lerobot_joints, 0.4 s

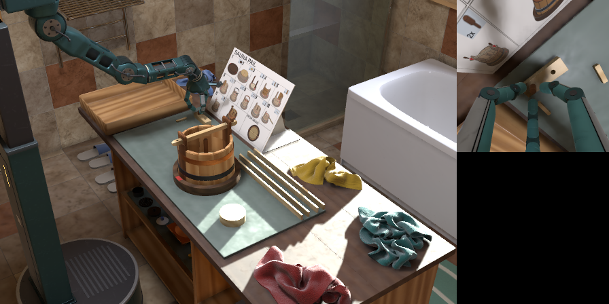R joints 4 40 48 19 -51 150, 650 -10 901, 0 0 -100, -95 -32 0, 27, tips 0 -22 152, 19 11 152, -19 11 152. Torso joints 785. Base. Camera -473 -1922 2184, 46 69 -56, 83 -56 -1
{"j1.pos": 3.8, "j2.pos": 39.5, "j3.pos": 47.9, "j4.pos": 18.7, "j5.pos": -51.2, "j6.pos": 150.3, "grip.pos": 19, "thumb_x.pos": 0.0, "thumb_y.pos": -21.9, "thumb_z.pos": 152.3, "index_x.pos": 19.1, "index_y.pos": 11.0, "index_z.pos": 152.3, "middle_x.pos": -19.1, "middle_y.pos": 11.0, "middle_z.pos": 152.2, "t1.pos": 785.1, "forward.pos": 0.0, "left.pos": 0.0, "turn_left.pos": 0.0}

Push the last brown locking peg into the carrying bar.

{"j1.pos": 3.9, "j2.pos": 40.3, "j3.pos": 43.7, "j4.pos": 20.0, "j5.pos": -48.1, "j6.pos": 148.2, "grip.pos": 19, "thumb_x.pos": 0.0, "thumb_y.pos": -22.1, "thumb_z.pos": 152.3, "index_x.pos": 18.9, "index_y.pos": 11.0, "index_z.pos": 152.3, "middle_x.pos": -18.8, "middle_y.pos": 10.6, "middle_z.pos": 152.2, "t1.pos": 785.1, "forward.pos": 0.2, "left.pos": 0.0, "turn_left.pos": 0.0}
